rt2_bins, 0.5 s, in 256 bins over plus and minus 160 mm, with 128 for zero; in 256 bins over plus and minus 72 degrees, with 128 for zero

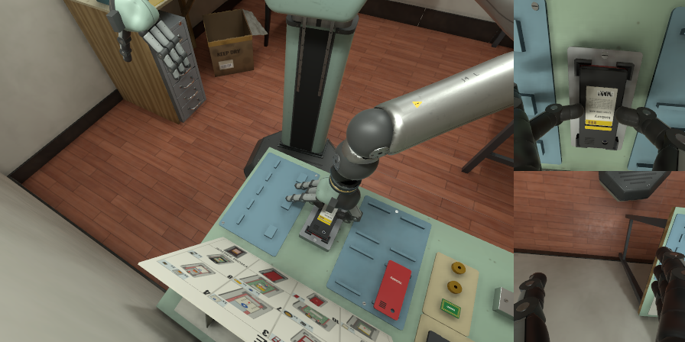R 401 -290 286, 0 0 -100, 0 100 0, 126, tips 0 -75 145, 23 74 147, 0 74 147, -23 74 147. L 505 189 28, -1 -3 -100, 17 98 -3, 34, tips 0 27 129, 23 -97 134, 0 -25 131, -23 -100 131. Base. Camera 825 151 660, -49 -23 -84, -36 93 -5

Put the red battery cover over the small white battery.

0 128 128 128 128 128 128 0 128 128 128 128 128 128 128 128 128 128 128 128 130 131 136 128 128 128 168 128 132 128 128 128 129 128 123 127 128 127 127 128 128 128
